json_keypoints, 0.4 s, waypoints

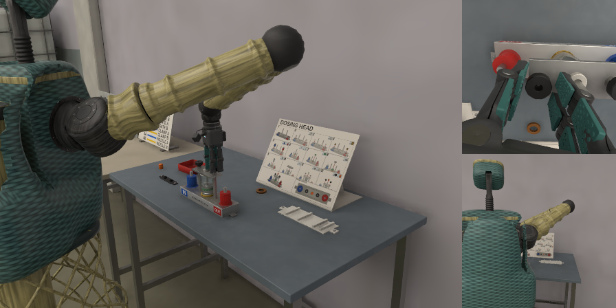R 555 -272 168, -1 -1 -100, 62 78 -1, 38. Base. Camera -678 -1042 668, 83 47 -30, 48 -88 -4
{"arm": {"points": [555.6, -271.3, 287.7, 536.7, -295.0, 168.0, 573.1, -249.4, 167.4]}, "base": [0.0, 0.0, 0.000]}

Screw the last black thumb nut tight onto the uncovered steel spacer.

{"arm": {"points": [555.7, -272.9, 287.7, 559.8, -301.8, 167.7, 549.6, -244.4, 167.7]}}
